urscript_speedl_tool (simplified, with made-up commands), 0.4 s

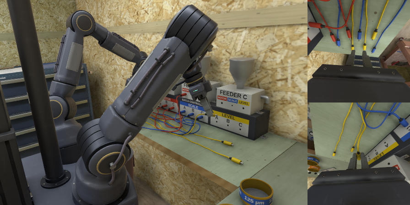R 194 290 779, 40 91 -13, 31 0 95, 12. L -121 320 1128, -28 91 32, -76 0 -66, 22. Base. Camera 1180, -1 30 96, 100 5 0

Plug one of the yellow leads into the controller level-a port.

right: speedl(in_tool([0.043, 0.071, 0.013, -0.32, 0.00, -0.68]), a=5)
right: rq_move(255)
left: speedl(in_tool([0.031, -0.001, -0.002, 0.00, 0.00, 0.00]), a=5)
left: rq_move(204)
set_base([0.000, 0.000, 0.000])
